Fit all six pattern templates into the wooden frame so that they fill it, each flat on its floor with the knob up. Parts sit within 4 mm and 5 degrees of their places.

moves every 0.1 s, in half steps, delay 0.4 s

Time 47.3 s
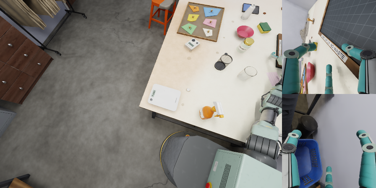C569 R618687082579551533552471420142t500418647i571541647m429541647e523610085 L758705399542540581560556442073t500544647i539478646m462478646e689690297

L479508507490500508500
L475508508489500509500
L471508508487500512500
L469510508486500512500
L464512508486500514500t500497500
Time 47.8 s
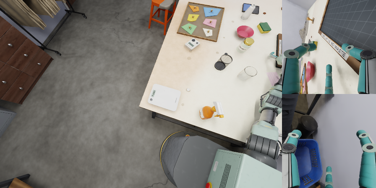C569 R618687082579551533552471420142t500418647i571541647m429541647e523610085 L756705399542542581560554441074t500546647i539478646m462478646e689690297

L461514510487500516500t500494499
L459516510488500518500t500493499
L456516509489502520500t500489499
L454518508489504522500t500485499
L456518507492504523500t500483499
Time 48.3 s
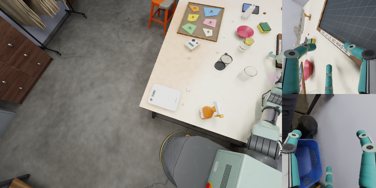C569 R618687082579551533552471420142t500418647i571541647m429541647e523610085 L752705401541549577561549437079t500553647i539478646m461478646e689687299

L458516509492504523500t500481498
L462516507494504522500t500479498
L466516507496504521500t500478497
Lt500477497
L476514505t500476496
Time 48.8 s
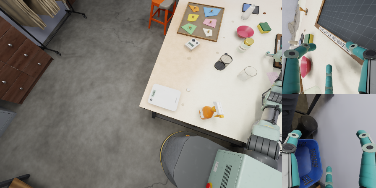C569 R618687082579551533552471420142t500418647i571541647m429541647e523610085 L747705402538555574561545435080t500554647i539478646m461478646e688685301

Lt500475496
Lt500474496
Lt500474495
Lt500474495
Lt500474495
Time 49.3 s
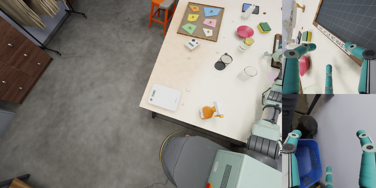C569 R618687082579551533552471420142t500418647i571541647m429541647e523610085 L745705402538558572561543433077t500551647i539478646m461478646e688684301

Lt500475495
Lt500476495
hold
hold
hold
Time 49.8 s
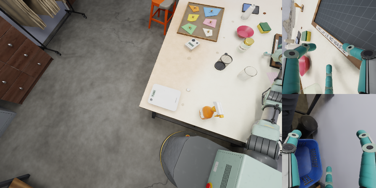C569 R618687082579551533552471420142t500418647i571541647m429541647e523610085 L745706402537559572559544433073t500545647i539478646m461478646e687684301

Lt500481495
Lt500483495
Lt500485496
Lt500486496
Lt500488497
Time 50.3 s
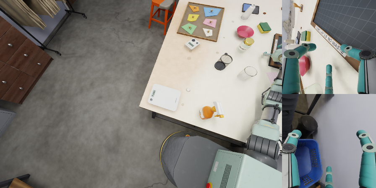C569 R618687082579551533552471420142t500418647i571541647m429541647e523610085 L744706402537559572558545433070t500540646i539478646m461478646e687684301

Lt500489497
Lt500490498
Lt500491498
L485504506499500509500t500493498
L483506505497498510500t500494499
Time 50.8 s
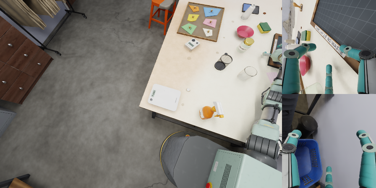C569 R618687082579551533552471420142t500418647i571541647m429541647e523610085 L744706403536559572558547433069t500539646i539478646m461478646e687684302

L476506505496496510500t500494499
L472508505496494510500t500494499
L464510506495492513500t500494499
L457510507493492514500t500494499
L453512506492492516500
L448516506492492518500
L446516505491492521500t500487498
